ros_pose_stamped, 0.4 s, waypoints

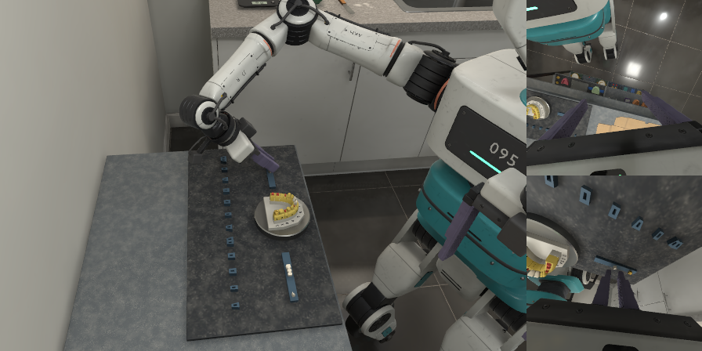R 338 -392 905, -64 6 -77, -9 -100 1, 16. L 322 137 1094, 0 0 -100, 0 100 0, 128. Camera 746 226 1584, -38 -61 -70, -86 51 3
right_pose: {position: {x: 0.3385, y: -0.3917, z: 0.9050}, orientation: {x: -0.939, y: 0.044, z: 0.341, w: 0.013}}
right_gripper: {position: 0.0163}
left_pose: {position: {x: 0.3220, y: 0.1366, z: 1.0936}, orientation: {x: 0.000, y: 1.000, z: 0.000, w: 0.000}}
left_gripper: {position: 0.1280}

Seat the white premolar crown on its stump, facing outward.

right_pose: {position: {x: 0.3390, y: -0.3908, z: 0.8961}, orientation: {x: -0.939, y: 0.044, z: 0.341, w: 0.013}}
left_pose: {position: {x: 0.3220, y: 0.1366, z: 1.0937}, orientation: {x: 0.000, y: 1.000, z: 0.000, w: 0.000}}
